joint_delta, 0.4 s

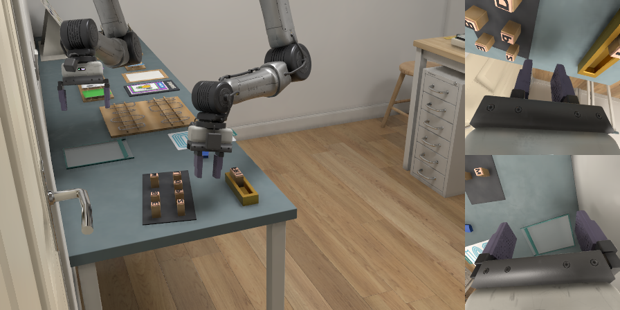R joints -18 -8 -8 134 -6 -99 162, 313 -158 192, 30 8 -95, 33 -94 3, 94. L joints 2 17 -27 101 9 -77 53, 432 170 79, 34 -5 -94, -37 91 -18, 32. Torso joints 543. Base. Camera 1545 415 650, -89 -15 -42, -15 99 -2

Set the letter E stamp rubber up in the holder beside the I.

R500500500500501500500500 L613413443356451497489500 B500500500
